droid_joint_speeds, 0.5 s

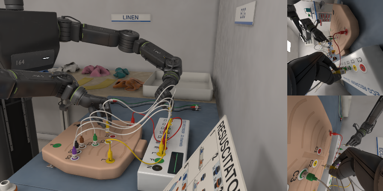R joints 76 34 -109 124 3 -69 33, 491 -43 105, 69 -31 -66, 42 91 1, 1, tips 14 29 105, 13 49 106, 6 38 53, -9 36 47, -18 35 43. L joints 79 39 -99 61 -25 54 27, 636 145 124, 62 -46 -64, 59 81 0, 2, tips 13 -29 104, 13 -49 105, 6 -38 53, -9 -36 47, -19 -35 43. Torso joints 729. Base. Camera 929 -624 431, -44 85 -30, 89 46 0

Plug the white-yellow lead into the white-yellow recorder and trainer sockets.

[-0.03, -0.01, -0.01, -0.03, -0.04, 0.01, 0.01, 1.00, -0.001, -0.011, 0.005, -0.002, 0.013, 0.005, 0.000, 0.000, 0.005, 0.000, -0.002, 0.004, -0.001, -0.002, 0.002, -0.02, -0.01, 0.01, -0.03, 0.00, 0.00, -0.02, 1.00, 0.002, 0.013, 0.005, -0.002, -0.014, 0.006, 0.000, 0.000, 0.003, 0.001, 0.002, 0.002, 0.001, 0.001, 0.003, 0.000, 0.000, 0.000, 0.000]
